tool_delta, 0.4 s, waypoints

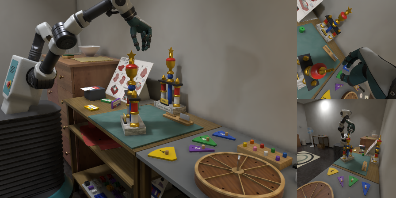R -32 93 1206, 13 97 -21, 68 7 73, 23, tips 15 28 124, 24 66 125, 6 66 125, -10 41 66, -22 39 60. Base. Camera 1210, 0 27 96, 100 0 0

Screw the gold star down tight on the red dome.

R526488506481490453501t500500500i500500500m500500500r500500500l500500500 B500500500
